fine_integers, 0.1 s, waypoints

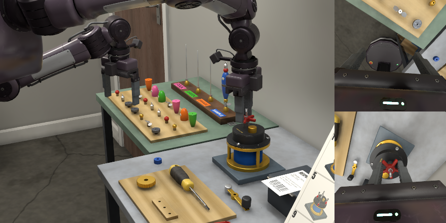R 500 -441 148, 0 0 -100, 99 11 0, 33. L 442 -40 132, 0 0 -100, 0 -100 0, 110. Base. Camera -629 -1207 693, 69 63 -36, 67 -75 -4
50048,-44051,14805,20881,23418,-40,3273,44220,-3982,13214,-31393,3,29,11000,0,0,0

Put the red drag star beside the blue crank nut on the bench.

50088,-43934,14875,21010,23319,-26,6773,44240,-3905,13276,-31407,2,15,11000,15,-55,9
